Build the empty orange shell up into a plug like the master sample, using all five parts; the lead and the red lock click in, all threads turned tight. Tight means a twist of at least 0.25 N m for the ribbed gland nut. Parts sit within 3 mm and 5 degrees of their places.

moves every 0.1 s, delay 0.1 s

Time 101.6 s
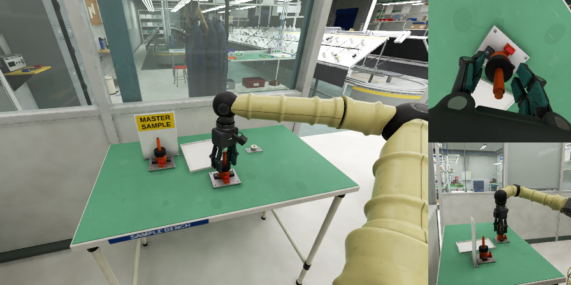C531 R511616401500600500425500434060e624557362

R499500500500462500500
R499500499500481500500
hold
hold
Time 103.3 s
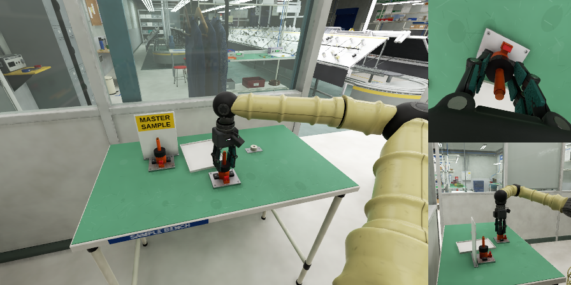C531 R511616401500600500404500472046e624557362

R499500499499549500500
R499500499500550500500
R499500499500550500500
R499500499500550500500e502500499
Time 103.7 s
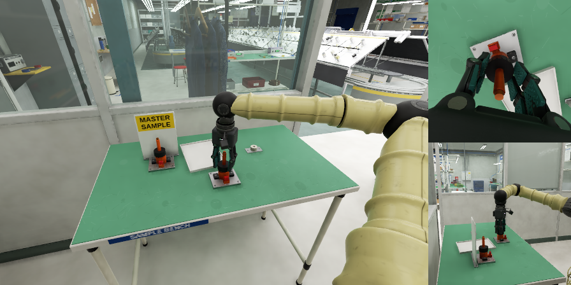C531 R511616401500600500411500546046e624556362

R499500499500550501500
R499500499500550501500
R499500499500549500500
R499500499500550500500e500499500
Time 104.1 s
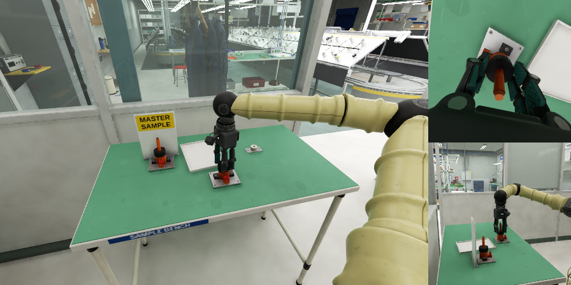C531 R511616401500600500468500595046e624555361

R499500499500550500500
R499500499500549500500
R499500499500550501500
R499500500500550501500e500499499
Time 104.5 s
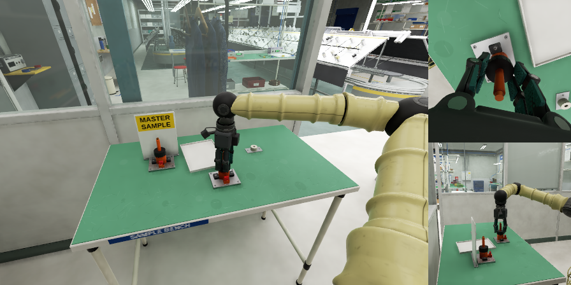C531 R511616401500600500542500591046e624553361

R499500500500550500500
R499500500500549500500e499498500
R499500500500550500500
R499500500500550501500
